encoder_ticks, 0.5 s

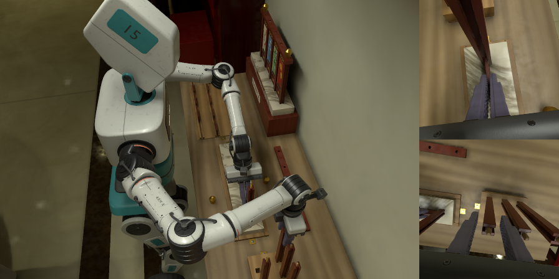R joints 120 61 -120 91 -76 86 22, 478 -390 1001, 0 0 -100, 6 -100 0, 43. L joints 81 0 -104 85 -98 49 1, 395 -180 837, 2 -44 -90, -100 -6 0, 5. Torso joints 376. Base. Camera 261 -856 2029, 1 65 -76, 99 -9 -6
3410,2738,681,3078,1185,3029,2299,43,2974,2046,861,3016,934,2607,2058,5,376,0,0,2048

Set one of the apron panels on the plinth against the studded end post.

3410,2738,681,3078,1185,3029,2299,0,2975,2042,862,3009,939,2613,2055,22,376,0,0,2048
